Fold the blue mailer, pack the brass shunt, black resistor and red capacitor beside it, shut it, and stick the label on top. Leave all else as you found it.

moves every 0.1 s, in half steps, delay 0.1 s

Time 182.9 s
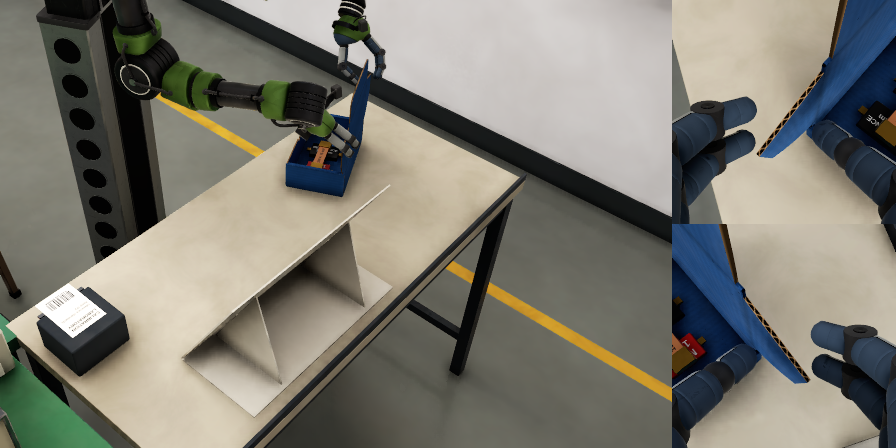C544 R513762581556577530563484424034t500474645i512525647m488525647e411718580 L527762645538577449410517459035t500527646i512475647m488475647e436719690

hold
hold
hold
Rt500504500i500496500m500496500 Lt500496500i500505500m500505500
Rt500505500i500495500m500495500 Lt500495500i500506500m500506500
Rt500505500i500495500m500495500 Lt500495500i500506500m500506500
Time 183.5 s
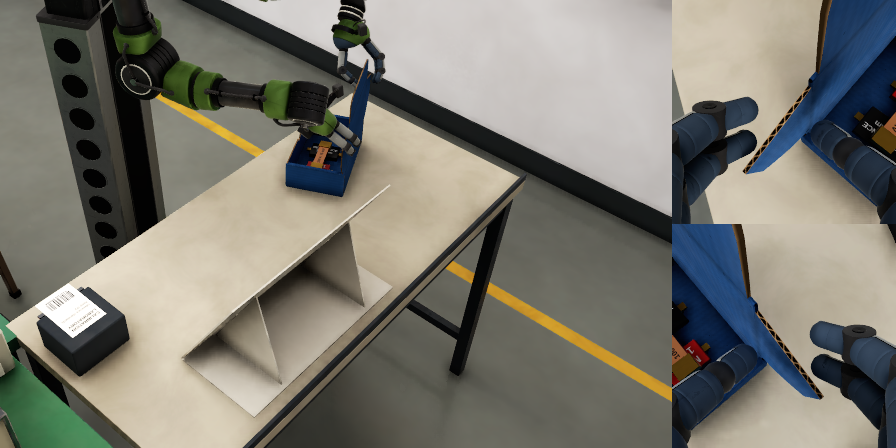C544 R513762582556577530563484424029t500477645i512522647m488522647e411718580 L527762644538577449410517459028t500524646i512478647m488478647e436719690

Rt500505500i500495500m500495500 Lt500495500i500506500m500506500
Rt500505500i500495500m500495500 Lt500495500i500506500m500506500
Rt500505500i500495500m500495500 Lt500495500i500506500m500506500
Rt500505500i500495500m500495500 Lt500495500i500506500m500506500
Rt500505500i500495500m500495500 Lt500495500i500506499m500507499
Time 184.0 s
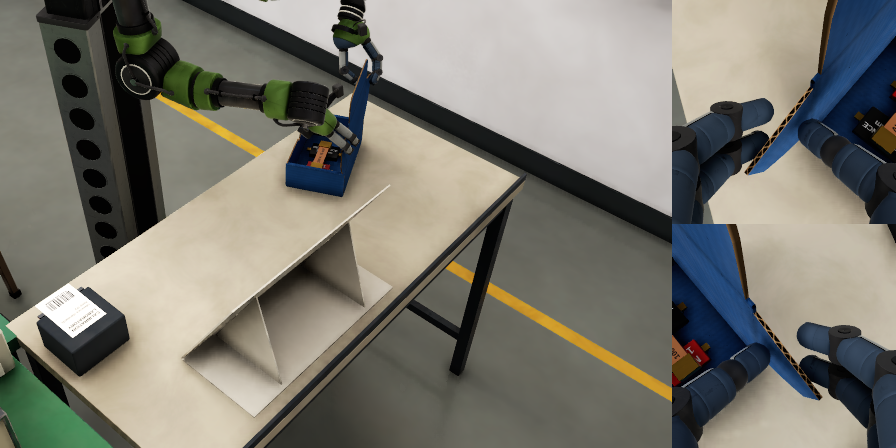C544 R513762582556577530563484424014t500484645i512515647m488515647e411718580 L527762644538577449410517459013t500516646i512487647m488486647e436719690

Rt500505500i500495500m500495500 Lt500495500i500506500m500507499
Rt500499500i500495500m500498500 Lt500499500i500506500m500501499
Rt500499500i500495500m500500499 Li500505500
Ri500495500 Lt500495498i500503498m500505498
Ri500495500 Lt500487495i500507496m500512496
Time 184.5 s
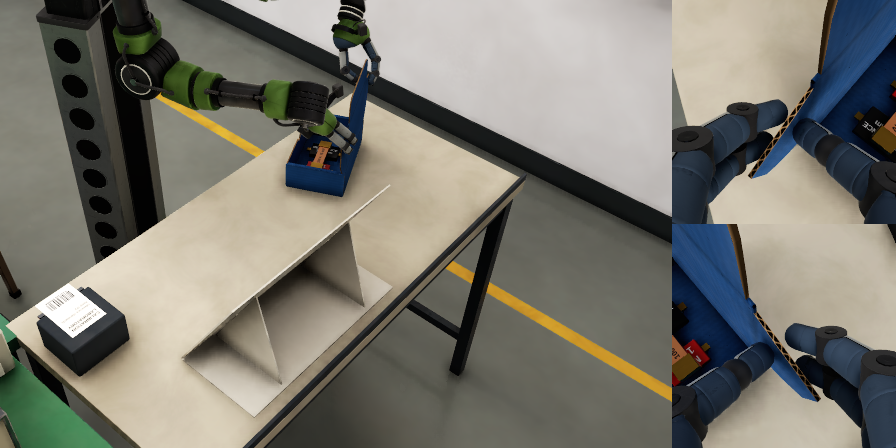C544 R513762582556577530563484424009t500485646i512508647m488514647e411718580 L527762644538577449410517459006t500514646i512494646m488488647e436719690

Rt500508497i500495498m500493498 Lt500480491i500511494m500518493
Rt500515493i500491495m500487496 Lt500480490i500512494m500519492
Rt500514493m500487495
Rt500513494i500493496m500488495 Li500512494
Rt500514494i500492496m500487495
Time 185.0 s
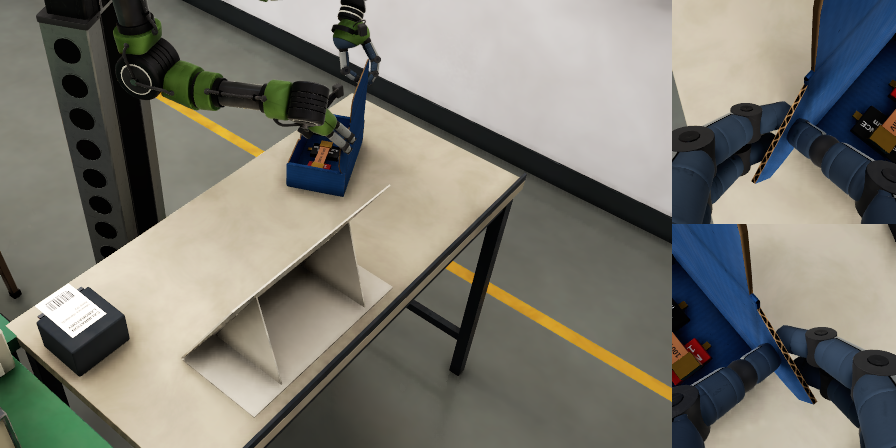C544 R513762582556577531563484424000t500490644i512503645m488511646e411718580 L527762644538577448410517459000t500510644i512497645m488491646e436719690

R497498500500502500500t500515493i500490495m500486494 L496498501498498501500
R493498504506514498500t500516492i500490494m500485493 L490498501494486502500
R487498509511528498500i500489494 L483500499487472503500
R481500511516538497500m500485493 L477500498484462503500
R479498513517542496500 L476498497481458503500
